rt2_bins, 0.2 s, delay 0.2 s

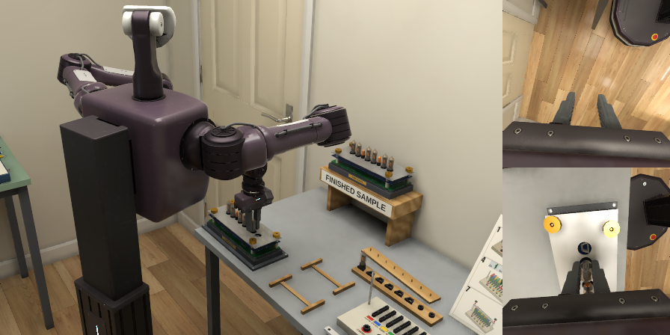R 375 -64 887, 0 0 -100, -96 27 0, 17. L 428 393 963, 0 0 -100, -100 -1 0, 36. Base. Camera -716 -944 1741, 70 57 -42, 63 -77 1

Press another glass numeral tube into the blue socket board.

0 128 128 128 128 128 128 184 128 128 128 128 128 128 173 128 128 128
